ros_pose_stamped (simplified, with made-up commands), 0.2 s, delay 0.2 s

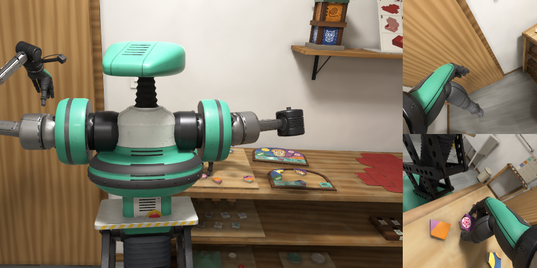R 366 -235 25, 0 2 -100, -31 95 2, 32, tips 15 14 125, 15 78 126, 6 44 74, -10 40 66, -21 39 59. L 447 373 329, 1 0 -100, -100 0 -1, 96, tips 15 12 123, 21 -106 124, 4 -106 125, -13 -107 122, -28 -104 102. Base. Camera -942 15 681, 93 -17 -33, -16 -99 5
right_pose: {position: {x: 0.3662, y: -0.2347, z: 0.0250}, orientation: {x: 0.157, y: -0.988, z: -0.009, w: 0.001}}
right_gripper: {position: 0.0315}
right_thumb: {thumb_x: 0.0150, thumb_y: 0.0144, thumb_z: 0.1246}
right_index: {index_x: 0.0150, index_y: 0.0779, index_z: 0.1257}
right_middle: {middle_x: 0.0058, middle_y: 0.0439, middle_z: 0.0738}
right_ring: {ring_x: -0.0096, ring_y: 0.0401, ring_z: 0.0659}
right_little: {little_x: -0.0214, little_y: 0.0390, little_z: 0.0591}
left_pose: {position: {x: 0.4470, y: 0.3734, z: 0.3287}, orientation: {x: -0.707, y: 0.707, z: -0.004, w: 0.001}}
left_gripper: {position: 0.0960}
left_thumb: {thumb_x: 0.0151, thumb_y: 0.0120, thumb_z: 0.1231}
left_index: {index_x: 0.0211, index_y: -0.1057, index_z: 0.1242}
left_middle: {middle_x: 0.0040, middle_y: -0.1062, middle_z: 0.1253}
left_ring: {ring_x: -0.0125, ring_y: -0.1069, ring_z: 0.1216}
left_little: {little_x: -0.0281, little_y: -0.1044, little_z: 0.1022}
base: {forward: 0.0000, left: 0.0000, turn_left: 0.000}

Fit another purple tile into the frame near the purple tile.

right_pose: {position: {x: 0.3661, y: -0.2348, z: 0.0299}, orientation: {x: 0.156, y: -0.988, z: -0.009, w: 0.000}}
right_gripper: {position: 0.0112}
right_thumb: {thumb_x: 0.0153, thumb_y: 0.0198, thumb_z: 0.1239}
right_index: {index_x: 0.0154, index_y: 0.0681, index_z: 0.1245}
right_middle: {middle_x: 0.0058, middle_y: 0.0440, middle_z: 0.0735}
right_ring: {ring_x: -0.0096, ring_y: 0.0400, ring_z: 0.0649}
right_little: {little_x: -0.0216, little_y: 0.0391, little_z: 0.0585}
left_pose: {position: {x: 0.4468, y: 0.3735, z: 0.3287}, orientation: {x: -0.707, y: 0.707, z: -0.004, w: 0.001}}
base: {forward: -0.0001, left: 0.0000, turn_left: 0.000}
